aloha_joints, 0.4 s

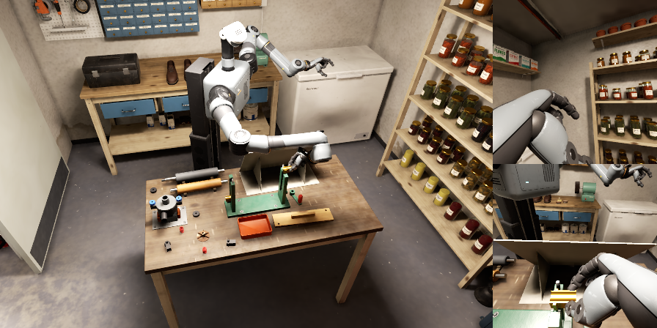R joints 58 67 -54 84 123 -106 -58, 482 -298 243, -47 -22 -85, -23 97 -12, 3, tips 16 35 123, 25 63 124, 6 45 63, -14 43 56. L joints 94 128 -128 127 -22 -54 160, 517 532 380, 80 18 -58, -25 -77 -58, 40, tips 17 -8 123, 27 -85 125, 6 -44 75, -13 -40 67. Torso joints 747. Base. Camera 636 -1461 1288, -23 71 -66, 95 32 1
[1.645, 2.230, -2.241, 2.217, -0.376, -0.942, 2.787, 0.42, 0.017, -0.008, 0.123, 0.027, -0.085, 0.125, 0.006, -0.044, 0.075, -0.013, -0.040, 0.067, 1.018, 1.163, -0.935, 1.462, 2.141, -1.850, -1.008, 0.03, 0.016, 0.035, 0.123, 0.025, 0.063, 0.124, 0.006, 0.045, 0.063, -0.014, 0.043, 0.056, 0.747, 0.000, 0.000, 0.000]

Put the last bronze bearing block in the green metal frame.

[1.645, 2.230, -2.242, 2.216, -0.377, -0.941, 2.788, 0.42, 0.017, -0.008, 0.123, 0.027, -0.085, 0.125, 0.006, -0.044, 0.075, -0.013, -0.040, 0.066, 1.026, 1.150, -0.945, 1.452, 2.135, -1.860, -0.982, 0.00, 0.023, 0.060, 0.112, 0.023, 0.039, 0.113, 0.006, 0.045, 0.064, -0.013, 0.043, 0.056, 0.747, 0.000, 0.000, 0.000]
